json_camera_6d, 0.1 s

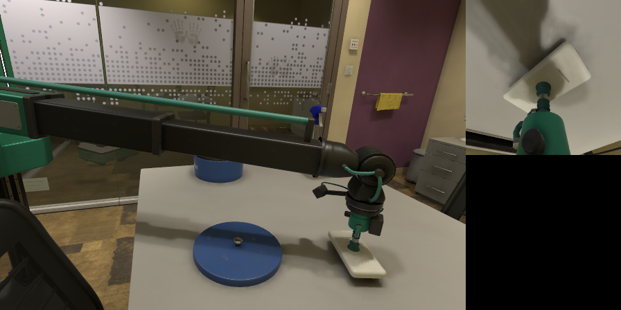R 263 204 555, -3 95 31, 47 -26 85, 0. Camera 391, 4 -95 -31
{"arm": {"position": [0.263, 0.204, 0.555], "rotation": [-0.884, -0.175, 0.434, 0.467, -0.261, 0.845], "gripper": 0.000}}

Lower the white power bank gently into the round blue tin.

{"arm": {"position": [0.257, 0.165, 0.553], "rotation": [-0.884, -0.176, 0.434, 0.467, -0.260, 0.845], "gripper": 0.000}}
